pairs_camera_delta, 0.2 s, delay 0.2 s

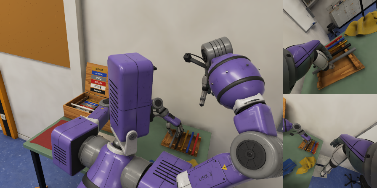R 244 11 733, -7 89 45, 54 -35 77, 96, tips 15 -12 123, 21 106 124, 4 106 125, -13 107 122. L 200 248 1189, 11 92 38, -91 -6 41, 18, tips 15 -30 125, 21 -63 126, 4 -63 126, -12 -63 122. Base. Camera 787, 6 -89 -46

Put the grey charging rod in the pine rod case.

R: position x=+0 y=+0 z=+0 | L: position x=+0 y=+7 z=+4 grip=-1 thumb thumb_x=+0 thumb_y=+0 thumb_z=+0 index index_x=+0 index_y=+0 index_z=+0 middle middle_x=+0 middle_y=+1 middle_z=+0 | base forward=+0 left=+0 turn_left=+0.0
